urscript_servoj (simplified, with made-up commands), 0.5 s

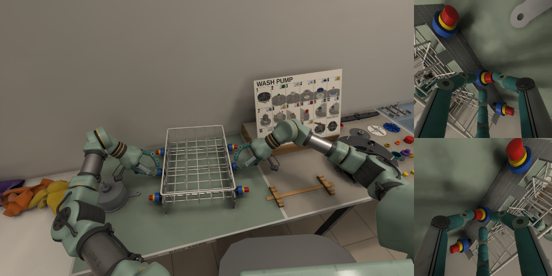R joints 69 25 -70 82 -102 74 115, 555 20 926, -1 70 -71, -2 71 70, 31, tips 0 -27 147, 19 11 146, -19 11 147. L joints 61 52 -46 59 -117 118 55, 546 379 926, 1 -61 -79, -2 79 -61, 33, tips 0 28 148, 19 -11 146, -19 -11 147. Torso joints 365. Base. Camera 42 176 1571, 72 -3 -69, -6 -100 -2
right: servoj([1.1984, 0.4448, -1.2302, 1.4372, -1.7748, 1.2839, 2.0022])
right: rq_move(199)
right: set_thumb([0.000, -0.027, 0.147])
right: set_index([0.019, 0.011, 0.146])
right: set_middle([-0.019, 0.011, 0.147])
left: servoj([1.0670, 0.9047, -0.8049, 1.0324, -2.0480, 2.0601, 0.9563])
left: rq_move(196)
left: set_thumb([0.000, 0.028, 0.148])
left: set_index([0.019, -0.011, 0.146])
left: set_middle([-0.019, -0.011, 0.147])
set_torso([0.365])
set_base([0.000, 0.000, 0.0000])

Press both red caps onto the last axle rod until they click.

right: servoj([1.1863, 0.4197, -1.2276, 1.4273, -1.7723, 1.2658, 2.0042])
right: rq_move(227)
right: set_thumb([0.000, -0.015, 0.145])
right: set_middle([-0.018, 0.011, 0.146])
left: servoj([1.0519, 0.8888, -0.7933, 1.0440, -2.0331, 2.0504, 0.9726])
left: rq_move(225)
left: set_thumb([0.000, 0.012, 0.144])
left: set_index([0.019, -0.011, 0.147])
